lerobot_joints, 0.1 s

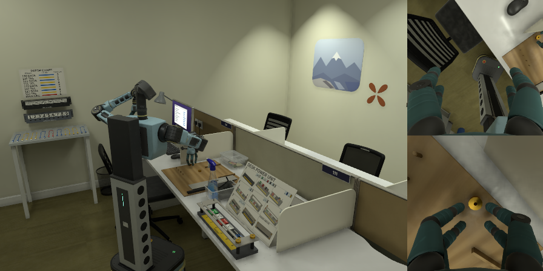R joints 62 8 -75 63 61 -87 38, 521 -21 786, 0 0 -100, 97 24 -1, 34, tips 19 -25 131, 19 25 131, -19 25 131, -19 -25 131. L joints 151 83 -114 127 -62 115 -22, 310 323 1126, 0 1 -100, 34 -94 0, 112, tips 19 66 131, 19 -66 131, -19 -66 131, -19 66 131. Torso joints 675. Base. Camera -1260 -1380 1672, 79 55 -28, 57 -82 -2
{"right_j1.pos": 62.0, "right_j2.pos": 7.8, "right_j3.pos": -75.1, "right_j4.pos": 63.1, "right_j5.pos": 60.6, "right_j6.pos": -86.6, "right_j7.pos": 38.5, "right_grip.pos": 30, "right_thumb_x.pos": 18.6, "right_thumb_y.pos": -25.0, "right_thumb_z.pos": 131.2, "right_index_x.pos": 18.6, "right_index_y.pos": 25.0, "right_index_z.pos": 131.3, "right_middle_x.pos": -18.6, "right_middle_y.pos": 24.7, "right_middle_z.pos": 130.9, "right_ring_x.pos": -18.6, "right_ring_y.pos": -24.7, "right_ring_z.pos": 130.7, "left_j1.pos": 151.3, "left_j2.pos": 83.5, "left_j3.pos": -114.2, "left_j4.pos": 126.7, "left_j5.pos": -61.7, "left_j6.pos": 114.9, "left_j7.pos": -22.0, "left_grip.pos": 100, "left_thumb_x.pos": 18.6, "left_thumb_y.pos": 66.1, "left_thumb_z.pos": 131.0, "left_index_x.pos": 18.6, "left_index_y.pos": -66.1, "left_index_z.pos": 131.0, "left_middle_x.pos": -18.6, "left_middle_y.pos": -66.1, "left_middle_z.pos": 131.0, "left_ring_x.pos": -18.6, "left_ring_y.pos": 66.1, "left_ring_z.pos": 131.0, "t1.pos": 674.9, "forward.pos": 0.0, "left.pos": 0.0, "turn_left.pos": 0.0}

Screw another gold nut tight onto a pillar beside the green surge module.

{"right_j1.pos": 61.0, "right_j2.pos": 7.8, "right_j3.pos": -75.3, "right_j4.pos": 62.3, "right_j5.pos": 60.0, "right_j6.pos": -84.9, "right_j7.pos": 38.0, "right_grip.pos": 30, "right_thumb_x.pos": 18.5, "right_thumb_y.pos": -25.3, "right_thumb_z.pos": 130.8, "right_index_x.pos": 18.6, "right_index_y.pos": 25.5, "right_index_z.pos": 130.8, "right_middle_x.pos": -18.6, "right_middle_y.pos": 24.9, "right_middle_z.pos": 130.9, "right_ring_x.pos": -18.6, "right_ring_y.pos": -24.9, "right_ring_z.pos": 130.8, "left_j1.pos": 151.3, "left_j2.pos": 83.5, "left_j3.pos": -114.2, "left_j4.pos": 126.7, "left_j5.pos": -61.6, "left_j6.pos": 114.9, "left_j7.pos": -22.0, "left_grip.pos": 100, "left_thumb_x.pos": 18.6, "left_thumb_y.pos": 66.1, "left_thumb_z.pos": 131.0, "left_index_x.pos": 18.6, "left_index_y.pos": -66.1, "left_index_z.pos": 131.0, "left_middle_x.pos": -18.6, "left_middle_y.pos": -66.1, "left_middle_z.pos": 131.0, "left_ring_x.pos": -18.6, "left_ring_y.pos": 66.1, "left_ring_z.pos": 131.0, "t1.pos": 674.9, "forward.pos": 0.0, "left.pos": 0.0, "turn_left.pos": 0.0}
